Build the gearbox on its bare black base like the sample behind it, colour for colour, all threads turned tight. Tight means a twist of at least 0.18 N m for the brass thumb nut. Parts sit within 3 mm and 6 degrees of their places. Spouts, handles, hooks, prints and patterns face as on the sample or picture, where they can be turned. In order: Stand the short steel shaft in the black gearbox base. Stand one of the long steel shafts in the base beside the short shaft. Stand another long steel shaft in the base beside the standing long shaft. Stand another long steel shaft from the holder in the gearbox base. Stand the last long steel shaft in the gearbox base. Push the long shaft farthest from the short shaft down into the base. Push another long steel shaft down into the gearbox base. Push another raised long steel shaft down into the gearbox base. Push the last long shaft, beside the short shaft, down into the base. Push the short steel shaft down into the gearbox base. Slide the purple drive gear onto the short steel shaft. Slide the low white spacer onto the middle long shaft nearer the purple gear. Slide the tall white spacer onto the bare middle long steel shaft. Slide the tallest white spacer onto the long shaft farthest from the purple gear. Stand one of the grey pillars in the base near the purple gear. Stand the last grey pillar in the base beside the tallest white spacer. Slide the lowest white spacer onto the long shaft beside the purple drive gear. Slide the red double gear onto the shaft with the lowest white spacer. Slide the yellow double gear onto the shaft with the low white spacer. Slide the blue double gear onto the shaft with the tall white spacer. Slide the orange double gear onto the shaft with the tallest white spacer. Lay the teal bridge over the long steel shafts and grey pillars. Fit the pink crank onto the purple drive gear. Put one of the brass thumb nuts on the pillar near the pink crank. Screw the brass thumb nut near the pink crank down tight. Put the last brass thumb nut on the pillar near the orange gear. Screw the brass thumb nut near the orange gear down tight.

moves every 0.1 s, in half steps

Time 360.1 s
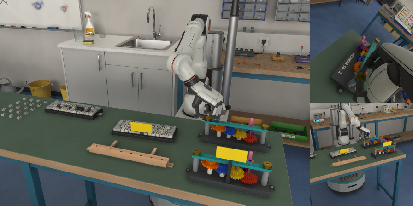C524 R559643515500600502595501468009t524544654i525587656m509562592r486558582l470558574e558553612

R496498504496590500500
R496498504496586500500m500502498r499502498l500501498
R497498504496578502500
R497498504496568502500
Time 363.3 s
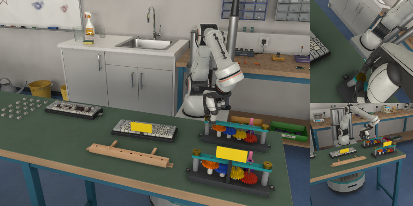C524 R559643516499600500499500600010t524543654i525586656m509564589r486561579l469559572e564561586

hold
R499498503
hold
Rt501505498i501496498
R499498503499496498500t500501500i500499500
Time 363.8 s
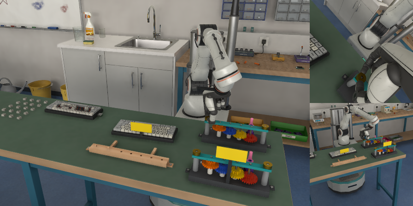C524 R559643516500600501499499600011t524543654i525586657m509564589r486561579l469559572e563561585

R499498503499492498500t500499500i500501500
R499498503500490500500t500498500i500501500
R500498504498470501500t500498500i500502500
R498498505498432501500t500498500i500502500
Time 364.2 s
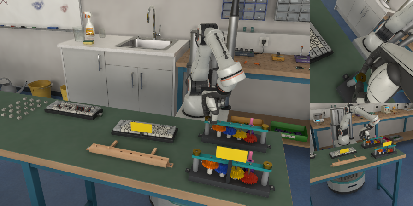C524 R559643517500600500480500598015t524540655i525589657m509564589r486561579l469559572e564561586

R496498506500402500500t500496500i499506499m500499505r500499502l500499502
R496498504500392500500m500498510r500497509l501497508
R496498504498390501500t500499500i499503500m500497511r500499507l500499506
R496496504499390503500t500502500m500500508r500499504l500499503
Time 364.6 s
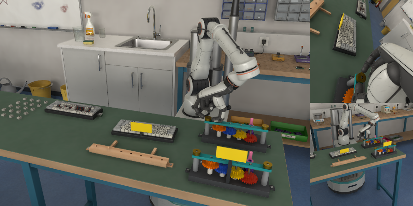C524 R559643517501600500415501553019t524537655i524594656m509561600r486559587l469557578e567556600

R495496503499392503500m500500506r500497505l501498504
R494496501498390501500r500497505l502498504
R496496500497392499500r500500506l501499505
R496498502496394500500r500500502
